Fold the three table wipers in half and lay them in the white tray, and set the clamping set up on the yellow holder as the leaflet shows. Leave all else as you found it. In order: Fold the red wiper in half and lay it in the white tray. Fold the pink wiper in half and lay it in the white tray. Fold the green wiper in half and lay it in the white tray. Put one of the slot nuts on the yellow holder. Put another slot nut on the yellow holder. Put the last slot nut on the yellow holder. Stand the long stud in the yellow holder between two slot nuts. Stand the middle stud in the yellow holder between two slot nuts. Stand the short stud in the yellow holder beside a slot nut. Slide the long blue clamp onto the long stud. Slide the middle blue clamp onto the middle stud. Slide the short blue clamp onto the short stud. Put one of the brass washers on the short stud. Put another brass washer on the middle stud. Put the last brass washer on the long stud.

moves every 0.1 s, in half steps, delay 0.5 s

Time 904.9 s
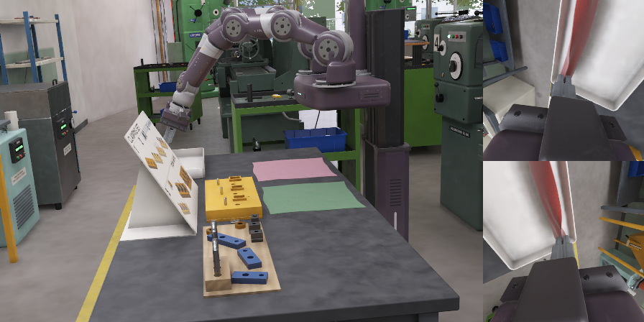C514 R419597772456590497410456495002e490492771 L423597723456590497590544506003e496499703

R526520500 L524518498
R523520499 L524520501
R523518499 L523520499
R523518499 L522520498
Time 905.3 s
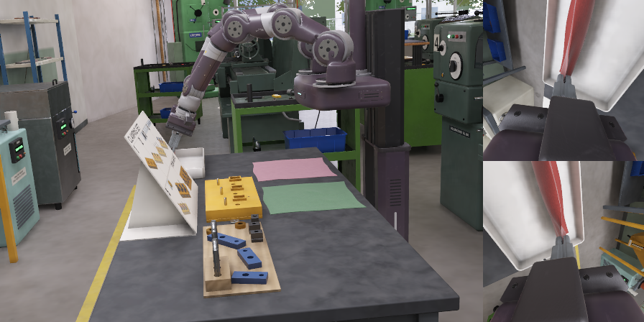C514 R424601772457590497410457494002e491494771 L427601723456590497590544506003e497499704

R523520499 L523520499
R520520499 L523520499
R521520501 L523520499
R521520501 L522520498
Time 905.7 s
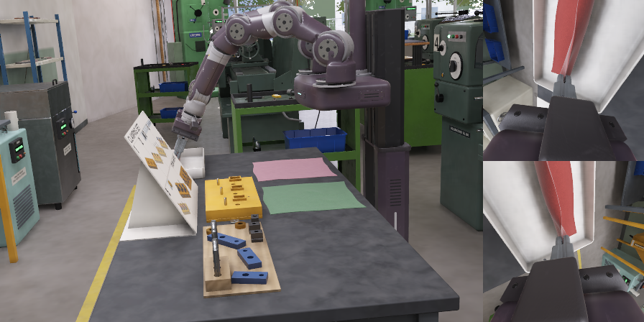C514 R428606772457590497410457494002e494497771 L432606723456590497590544506003e498501705

R522520498 L520522499
R519520498 L518520500
R517518499 L517518499
R516516500 L514514499
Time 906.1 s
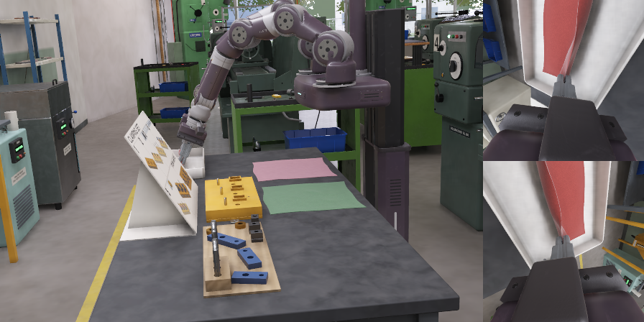C514 R432611772457590497410457494002e498502771 L436611723456590497590544506003e500504705

R512510498 L512512498
R509508498 L509508498
hold
hold
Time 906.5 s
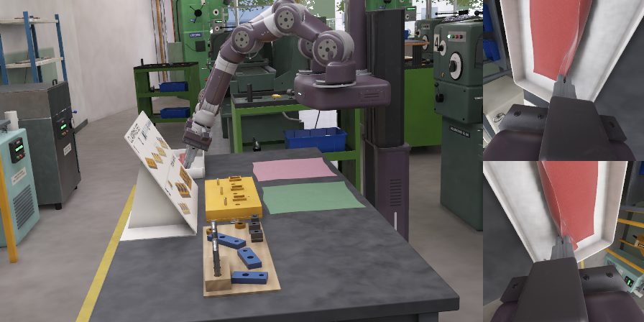C514 R436615773457590497410457494002e502506771 L440615723456590497590544506003e502508706

hold
hold
hold
R506498501500500503500 L507500499
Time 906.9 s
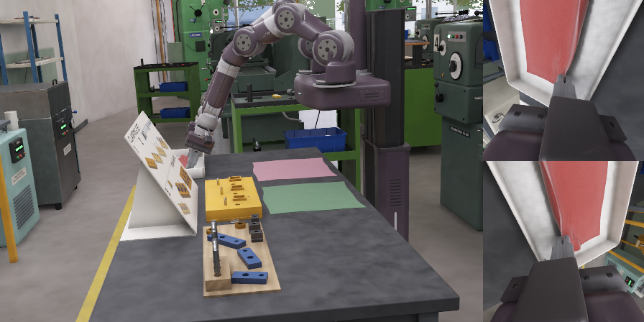C514 R438618773457590497410457494002e504509771 L442618723456590497590544506003e503510706

R510500500 L512502498502502499500
R513502500 L514502499
R510500500500498500514 L513502497499500498514
R507500499 L509500498
R504500499500500500500
hold
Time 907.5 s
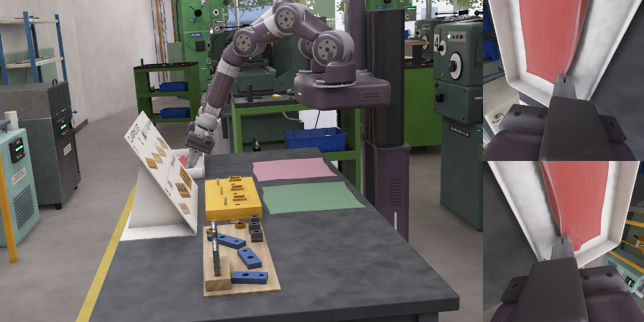C514 R438618773457590497410456494002e505510771 L442618723456590497590544506003e504510706

hold
hold
R503496500
R506490501 L504492499
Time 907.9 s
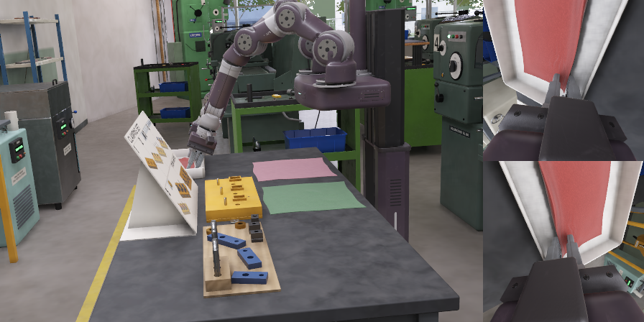C514 R440619773456590497410456494016e507511771 L444619723457590497590543505017e504510706

R510484500 L510484500
R512476498 L513476500
R517470499 L517470499
R520462499 L519464498
R521458501 L520458499
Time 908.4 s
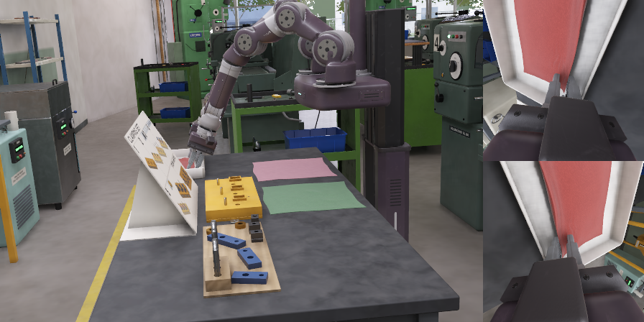C514 R440619773456590497410456494016e507511771 L444619723457590497590543505017e504510706

R523452499 L523450499
R526446500500500500534 L526446500500500500534
R524442501 L526442500
R524442501 L523442499
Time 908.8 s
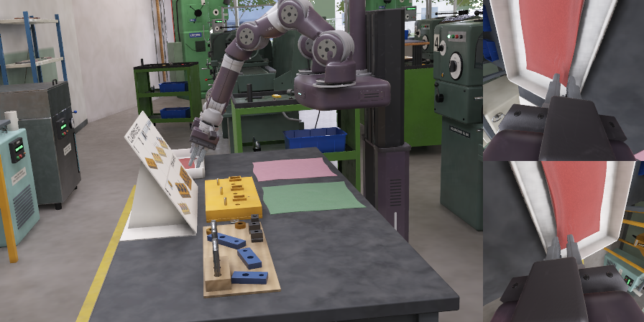C514 R443613773456590497410456494016e510507771 L446614723457590497590543505017e506506706

R518448500 L517448499
R513458500 L512458498
R506476501e493470501 L507476499e504480499
R503490500
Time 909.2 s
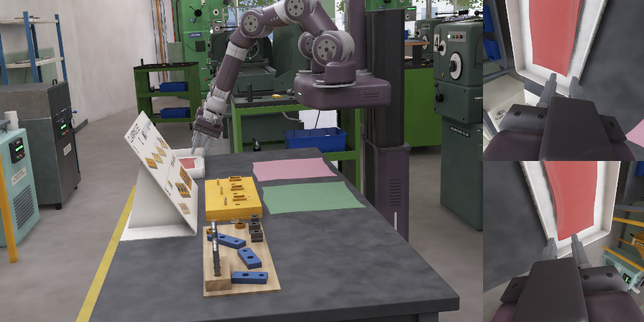C514 R447603773456590497411456494046e515498771 L451603724457590497590544506044e510496705

hold
hold
L503496497 B499500500
R503498497 B491500500
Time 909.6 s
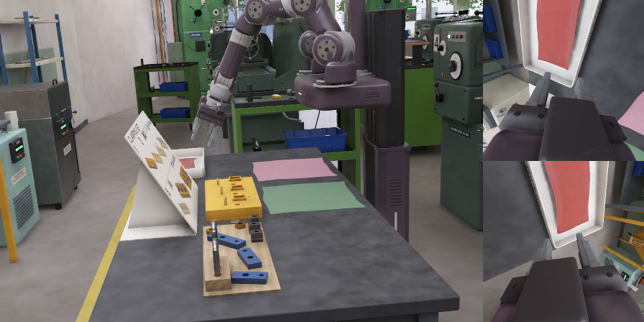C514 R451593774456590497411455494050e519488771 L454593724457590497590544506051e514486704

B477500500
B462499500
B451499499
B444499499
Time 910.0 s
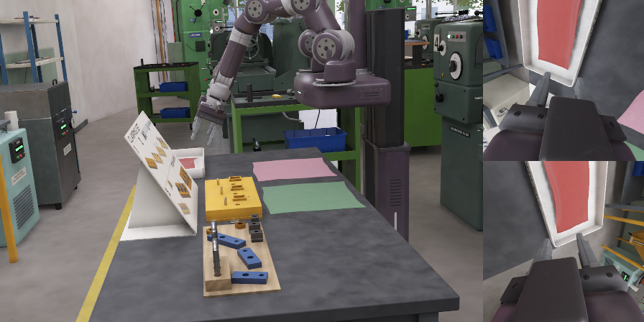C514 R450593774456590497410456494050e518486771 L454593724457590497590543505051e514485704

B443499499
B450499500
B461500500
B476500500
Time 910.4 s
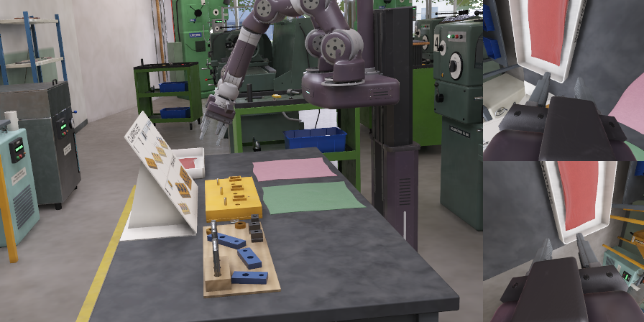C514 R461593774456590497410456494050e527485772 L465593724457590497590543505051e524485704

hold
hold
hold
hold
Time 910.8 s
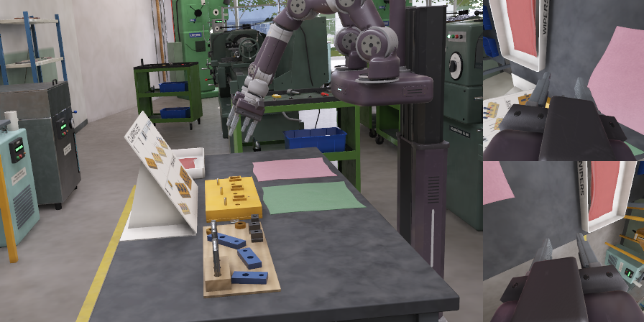C514 R485592776456590497411455494050e550486773 L489592726457590497590544505051e546485706

hold
hold
hold
hold
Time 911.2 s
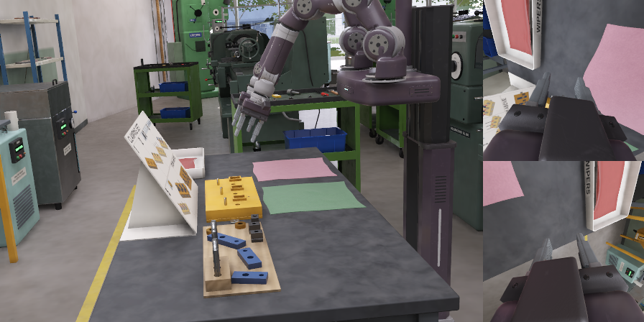C514 R488593776456590497410456494050e555486773 L492593726457590497590543505051e552485706

hold
hold
R512500493500500497500 L512502493500500497500
R524504485501500494500 L524506485501500494500
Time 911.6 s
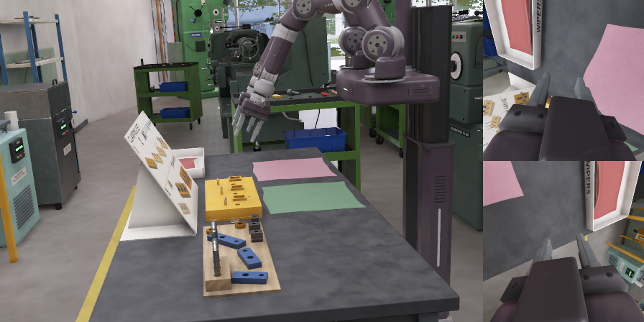C514 R489593776456590497411456494050e556486773 L492593726457590497590543505051e552485706

R533510478501500492500 L535510476501500492500
R543516470501500489500 L543516470501500489500
R555520463502500483500 L553520461502500483500
R564524455501500479500 L564526455502500480500
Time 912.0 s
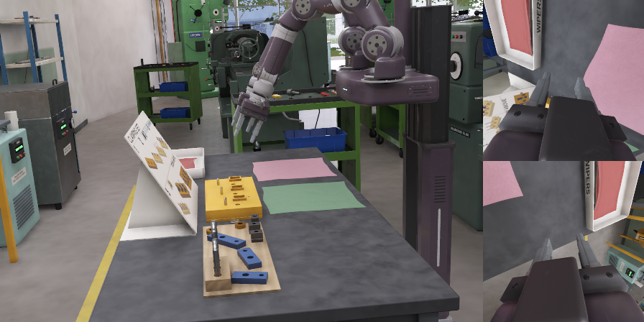C514 R488593776456590497410456494050e556486773 L492593726457590497590543505051e552485706

R568526454501500479500 L569526451501500479500
R568526454501500479500 L570526453501500479500
R568524454501500479500 L570526453501500479500
R568526454501500479500 L570526453502500480500
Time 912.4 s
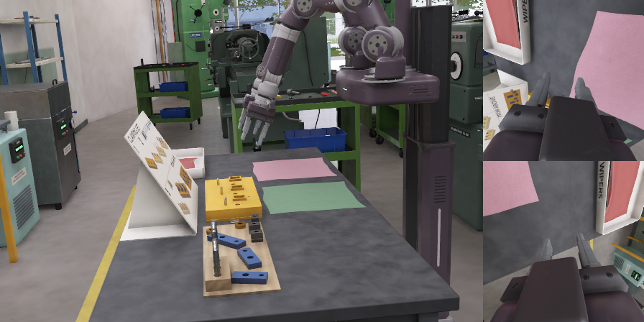C514 R496596771463593498407463494050e554483771 L499596721464593498593536505051e552484704

R568526454501500479500 L570526453501500479500
R568524454502500480500 L568524454501500479500
R561520460500500482500 L562522459500500482500
R550516469500500484500 L551518468501500486500
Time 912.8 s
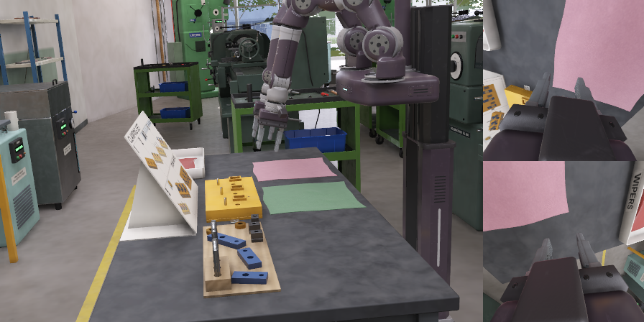C514 R510602761478597499403478494050e547480765 L513602711478598499597522506051e550482701

R538512477498500488500 L539512475500500490500
R527508483499500493500 L528508484499500493500
R515504490 L518504490
L507502496500500497500
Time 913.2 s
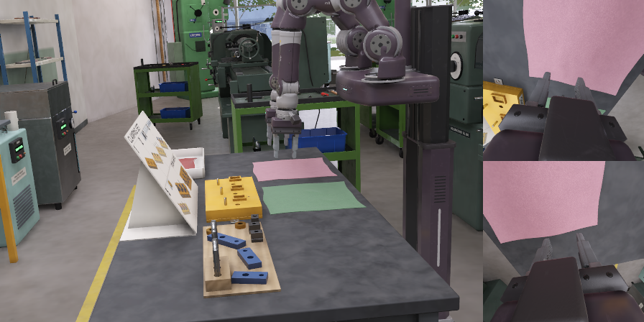C514 R524607752492600500401492494050e542481755 L527607702493600500600507506051e546482697

hold
R501498502
hold
R503506500 L503506500
